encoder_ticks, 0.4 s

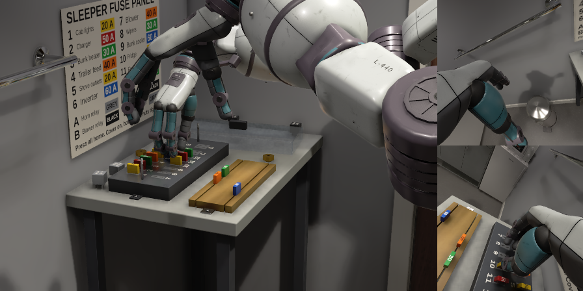R joints 37 40 -16 75 75 -75 -58, 716 -410 904, 5 3 -100, 53 85 5, 28, tips 21 31 153, 34 79 155, 9 79 154. L joints 68 28 -61 109 34 -95 62, 681 4 1100, 0 0 -100, -100 0 0, 119, tips 21 13 152, 30 -130 154, 6 -130 154. Torso joints 568. Base. Camera 625 1118 1408, 0 -95 -31, -100 1 -1
2471,2508,1870,2904,2906,1190,1386,28,21,31,153,34,79,155,9,79,154,2818,2367,1352,3286,2438,967,2759,119,21,13,152,30,-130,154,6,-130,154,568,0,0,2048

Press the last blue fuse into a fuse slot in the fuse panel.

2395,2510,1883,3058,2761,1273,1687,22,21,36,153,34,79,155,9,79,154,2817,2368,1352,3286,2438,967,2759,119,21,13,152,30,-130,154,6,-130,154,568,0,0,2048
